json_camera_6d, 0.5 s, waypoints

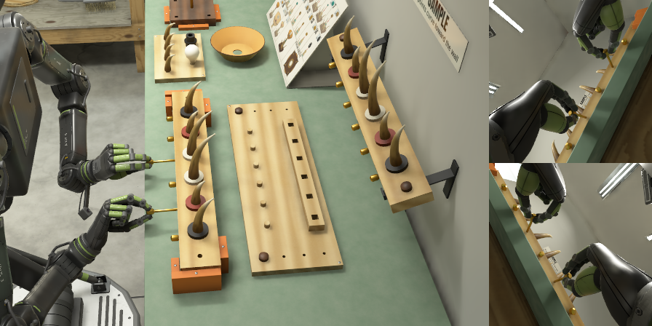R -224 111 1418, 99 -10 6, -9 -97 -23, 5, tips 15 36 124, 24 54 125, 6 58 125, -10 42 58, -21 41 52. L -242 3 1535, 99 -11 10, -6 28 96, 5, tips 14 -37 124, 23 -54 125, 6 -60 125, -10 -43 56, -22 -42 51. Base. Camera 1089, 2 -73 -69
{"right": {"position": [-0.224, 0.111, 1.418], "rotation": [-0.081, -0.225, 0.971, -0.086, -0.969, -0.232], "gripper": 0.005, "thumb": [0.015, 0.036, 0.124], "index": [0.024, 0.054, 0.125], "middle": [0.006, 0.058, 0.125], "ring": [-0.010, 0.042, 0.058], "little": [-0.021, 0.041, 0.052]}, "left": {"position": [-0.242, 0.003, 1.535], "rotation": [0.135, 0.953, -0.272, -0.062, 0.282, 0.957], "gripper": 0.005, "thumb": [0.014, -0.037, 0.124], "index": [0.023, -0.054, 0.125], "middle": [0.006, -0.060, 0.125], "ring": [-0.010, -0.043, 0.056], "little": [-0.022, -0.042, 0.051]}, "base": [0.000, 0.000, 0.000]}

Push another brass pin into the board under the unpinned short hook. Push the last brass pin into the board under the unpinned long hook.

{"right": {"position": [-0.205, 0.110, 1.420], "rotation": [-0.080, -0.225, 0.971, -0.087, -0.969, -0.232], "gripper": 0.000, "thumb": [0.014, 0.042, 0.122], "index": [0.023, 0.052, 0.124], "middle": [0.006, 0.054, 0.123], "ring": [-0.010, 0.043, 0.056], "little": [-0.021, 0.041, 0.052]}, "left": {"position": [-0.228, 0.002, 1.536], "rotation": [0.135, 0.953, -0.272, -0.061, 0.282, 0.957], "gripper": 0.000, "thumb": [0.014, -0.046, 0.121], "index": [0.023, -0.053, 0.124], "middle": [0.006, -0.051, 0.121], "ring": [-0.010, -0.043, 0.056], "little": [-0.021, -0.041, 0.051]}, "base": [0.000, 0.000, 0.000]}
